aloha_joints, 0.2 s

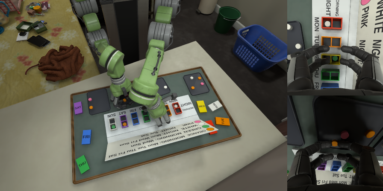R joints -12 -17 43 95 131 134 37, 479 -110 13, 27 7 -96, -27 96 0, 12, tips 18 -14 131, 18 14 131, -18 12 131, -18 -12 131. L joints -26 30 36 37 102 147 -37, 577 36 37, -2 34 -94, 100 4 0, 26, tips 18 21 131, 18 -21 131, -18 -20 131, -18 20 130. Torso joints 634. Base. Camera 810 -107 666, -48 12 -87, 23 97 0
[-0.460, 0.519, 0.632, 0.652, 1.776, 2.564, -0.639, 0.20, 0.018, 0.021, 0.131, 0.018, -0.021, 0.131, -0.018, -0.020, 0.131, -0.018, 0.020, 0.130, -0.208, -0.294, 0.758, 1.663, 2.294, 2.334, 0.643, 0.09, 0.018, -0.014, 0.131, 0.018, 0.014, 0.131, -0.018, 0.012, 0.131, -0.018, -0.012, 0.131, 0.634, 0.000, 0.000, 0.000]

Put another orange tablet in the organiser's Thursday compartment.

[-0.439, 0.442, 0.746, 0.646, 1.721, 2.631, -0.702, 0.20, 0.018, 0.021, 0.131, 0.018, -0.020, 0.131, -0.018, -0.021, 0.131, -0.018, 0.020, 0.130, -0.208, -0.295, 0.756, 1.663, 2.297, 2.332, 0.641, 0.12, 0.018, -0.016, 0.131, 0.018, 0.015, 0.131, -0.018, 0.007, 0.131, -0.018, -0.007, 0.131, 0.634, 0.000, 0.000, 0.000]
